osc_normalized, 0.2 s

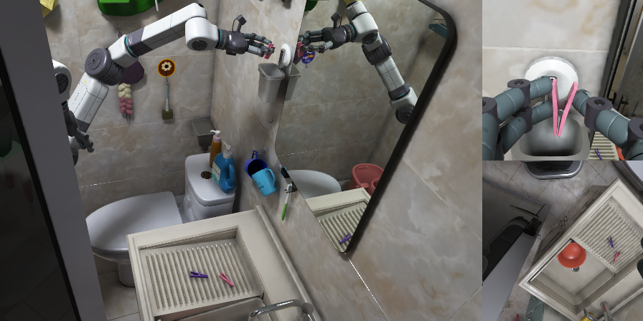R 335 62 652, 0 0 -100, 0 100 0, 126, tips 0 -75 146, 12 74 147, -12 74 147. L 597 697 790, 72 67 -21, 68 -73 0, 14, tips 0 16 146, 12 -16 147, -12 -15 146. Camera 965 -462 1348, -25 72 -65, 90 42 12

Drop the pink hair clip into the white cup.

[-0.001, 0.002, 0.000, 0.000, 0.000, 0.000, -1.00, 0.000, 0.000, 0.000, 0.000, 0.000, 0.000, 0.000, 0.000, 0.000, 0.036, 0.081, -0.112, 0.003, -0.017, 0.014, 1.00, 0.000, 0.000, 0.000, 0.000, 0.000, 0.000, 0.000, 0.000, 0.000]
